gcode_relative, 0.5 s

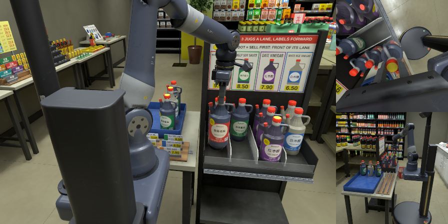R 326 -291 301, 0 0 -100, -98 18 0, 30. Base. Camera -513 -222 642, 89 16 -44, 16 -99 -2

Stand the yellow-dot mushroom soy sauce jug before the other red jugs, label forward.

G91 G1 X-0.2 Y-3.6 Z0.3 A0.0 B0.0 C0.0 S0.0
